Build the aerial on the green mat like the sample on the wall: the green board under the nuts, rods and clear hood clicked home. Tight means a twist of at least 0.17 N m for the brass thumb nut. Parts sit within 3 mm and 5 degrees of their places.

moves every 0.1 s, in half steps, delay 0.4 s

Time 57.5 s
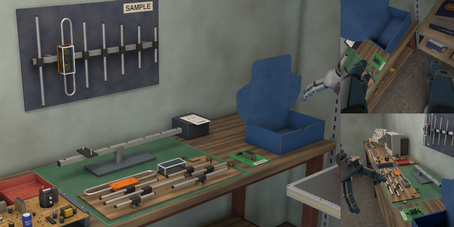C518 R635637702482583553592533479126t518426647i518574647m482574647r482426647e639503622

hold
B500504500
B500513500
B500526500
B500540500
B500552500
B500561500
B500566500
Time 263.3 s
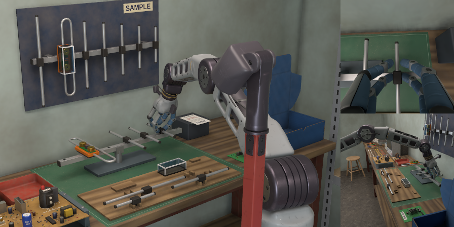C518 R488674749473590534578500562014t518485647i518515647m482516647r482484647e537597641

Rm500490496
Rt500496500i500504500m500493496r500507496
Rt500493500i500507500m500498497r500503497
Rt500490500i500510500m500503497r500498497
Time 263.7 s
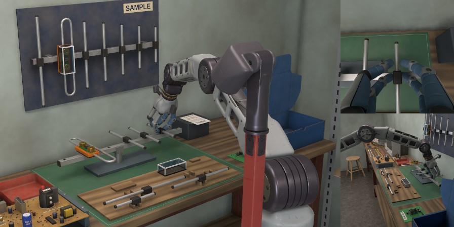C518 R488674749473590534578500562014t518485647i518515647m482516647r482484647e537597641

Ri500508500m500505498r500496498
Rm500506499r500494499
Rm500507502r500493502
hold
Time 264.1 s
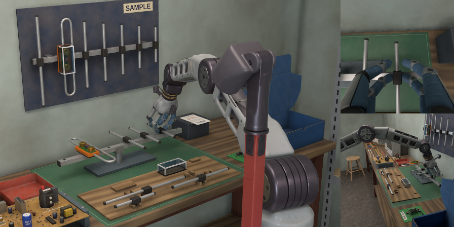C518 R488674749473590534578500562027t518478647i518521647m482517645r482483645e537597641

Rm500504502r500496502
hold
hold
R500476500t500504500i500496500m500497500r500503500
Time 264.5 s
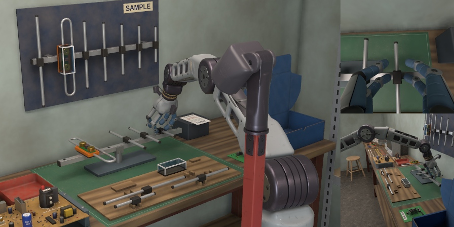C518 R488674749473590534578500562035t518474647i518526647m482524645r482476645e537597641

R502454494500498500500t500505500i500495500m500496500r500504500
R513446473500486500500m500496500r500504500
R525458447500470500500t500502499i500496499
R536472422500456500500t500507497i500489496m500490497r500510497
R543486405498446499500t500501500i500499500m500499500r500501500
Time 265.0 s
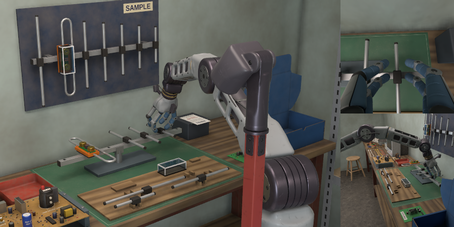C518 R488672749473590534578500562032t518476647i518524647m482525646r482476646e537597641

R546500398498442499500t500504499i500494498m500494498r500506498
R546506396498440499500t500497502i500505502m500503502r500496502
R545512395498440499500
R546514398497442501500
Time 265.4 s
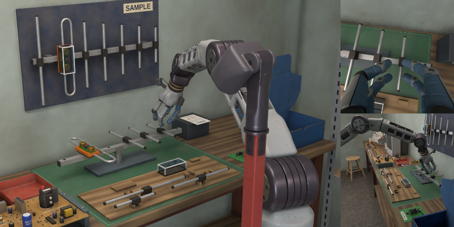C518 R493664737466590527563500578017t518483645i518516645m482518645r482483645e542584635

R546518398497442501500r500499500
R546522398498440499500m500501500
R544526397500440500500
R544528397498442499500
